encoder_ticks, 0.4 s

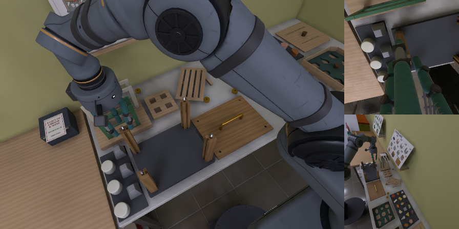R joints -1 -44 46 69 -22 78 -8, 540 317 194, -1 -1 -100, 50 -86 0, 42. Torso joints 854. Base. Camera 192 273 670, 53 -19 -82, -46 -89 -9
2042,1552,2569,2837,1803,2930,1955,42,854,0,0,2048

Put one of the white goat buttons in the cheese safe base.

1930,1639,2562,2715,1738,3092,1868,42,854,0,0,2048
